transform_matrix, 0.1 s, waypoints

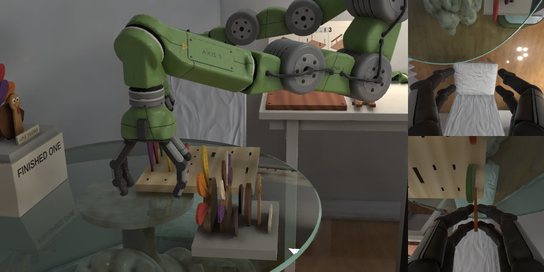R 678 -315 138, -6 -34 -94, 100 0 -7, 1, tips 18 -9 147, 18 9 147, -18 9 147, -18 -9 147. L 503 502 259, 0 0 -100, -100 0 0, 79, tips 18 48 147, 18 -47 147, -18 -47 147, -18 47 147. Base. Camera 267 1365 651, 15 -93 -32, -99 -15 -3
right matrix: -0.019 0.998 -0.065 0.678 0.941 -0.005 -0.339 -0.315 -0.339 -0.067 -0.938 0.138; gripper: 0.001; thumb: 0.018 -0.009 0.147; index: 0.018 0.009 0.147; middle: -0.018 0.009 0.147; ring: -0.018 -0.009 0.147
left matrix: -0.003 -1.000 0.005 0.503 -1.000 0.003 -0.004 0.502 0.004 -0.005 -1.000 0.259; gripper: 0.079; thumb: 0.018 0.048 0.147; index: 0.018 -0.047 0.147; middle: -0.018 -0.047 0.147; ring: -0.018 0.047 0.147
base: 0.000 0.000 0.000

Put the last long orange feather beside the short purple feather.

right matrix: -0.024 0.997 -0.068 0.677 0.943 0.000 -0.334 -0.314 -0.333 -0.072 -0.940 0.156; gripper: 0.000; thumb: 0.018 0.005 0.140; index: 0.018 -0.010 0.137; middle: -0.018 -0.009 0.137; ring: -0.018 0.010 0.137
left gripper: 0.080; thumb: 0.018 0.047 0.147; index: 0.018 -0.048 0.146; middle: -0.018 -0.048 0.147
